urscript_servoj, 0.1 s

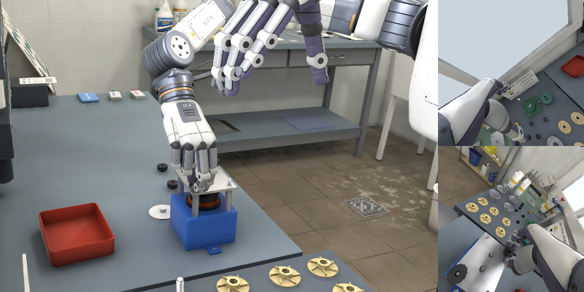R joints 101 42 -117 87 -44 53 109, 548 -147 140, 1 0 -100, -9 100 0, 19, tips 16 31 124, 24 66 126, 6 65 125, -10 40 66, -21 39 60. L joints 103 35 -73 101 71 -96 62, 572 116 391, 0 0 -100, -100 0 0, 96, tips 15 12 123, 21 -106 124, 4 -106 125, -13 -107 122, -28 -104 102. Torso joints 742. Base. Camera 819 528 505, -39 -84 -38, -92 39 6
servoj([1.7638, 0.7313, -2.0359, 1.5263, -0.7637, 0.9261, 1.9017]) # right
rq_move(203) # right
set_thumb([0.016, 0.031, 0.124]) # right
set_index([0.024, 0.066, 0.126]) # right
set_middle([0.006, 0.065, 0.125]) # right
set_ring([-0.010, 0.040, 0.066]) # right
set_little([-0.021, 0.039, 0.060]) # right
servoj([1.7969, 0.6078, -1.2724, 1.7582, 1.2431, -1.6782, 1.0814]) # left
rq_move(0) # left
set_thumb([0.015, 0.012, 0.123]) # left
set_index([0.021, -0.106, 0.124]) # left
set_middle([0.004, -0.106, 0.125]) # left
set_ring([-0.013, -0.107, 0.122]) # left
set_little([-0.028, -0.104, 0.102]) # left
set_torso([0.742])
set_base([0.000, 0.000, 0.0000])

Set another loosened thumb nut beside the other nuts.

servoj([1.6806, 0.5965, -1.9407, 1.2978, -0.7275, 1.3053, 1.4683]) # right
rq_move(251) # right
set_thumb([0.017, 0.049, 0.118]) # right
set_index([0.022, 0.051, 0.122]) # right
set_middle([0.006, 0.052, 0.121]) # right
set_ring([-0.010, 0.040, 0.064]) # right
set_little([-0.021, 0.039, 0.057]) # right
servoj([1.7973, 0.6065, -1.2727, 1.7579, 1.2431, -1.6788, 1.0823]) # left
set_base([0.000, 0.000, 0.0001])
